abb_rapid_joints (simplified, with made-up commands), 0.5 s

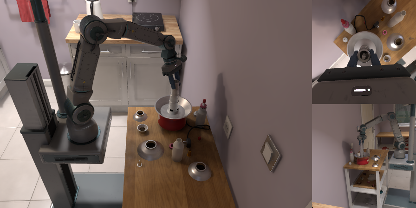R joints -36 13 -11 102 -18 58 72, 526 157 266, 27 -21 -94, -61 -79 0, 35. Torso joints 493. Base. Camera 383 -883 975, 3 78 -63, 100 -1 4
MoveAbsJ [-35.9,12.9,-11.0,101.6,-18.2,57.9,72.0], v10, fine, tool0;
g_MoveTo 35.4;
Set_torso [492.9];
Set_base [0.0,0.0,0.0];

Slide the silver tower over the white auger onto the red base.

MoveAbsJ [-36.0,13.0,-11.0,101.9,-18.3,57.5,72.1], v10, fine, tool0;
g_MoveTo 64.4;
